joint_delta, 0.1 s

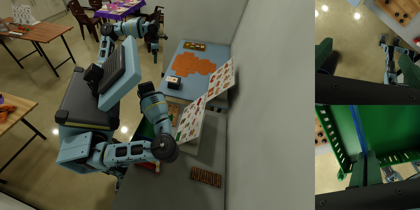R joints 128 14 -81 117 -73 96 -48, 332 -4 363, 3 -1 -100, -46 -89 0, 3. L joints 13 125 25 97 126 -96 20, 412 434 483, 0 0 -100, 0 -100 0, 110. Torso joints 433. Base. Camera 313 -544 1070, 8 65 -75, 99 -12 0

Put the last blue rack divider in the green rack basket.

R501498498505496500504497 B500500500
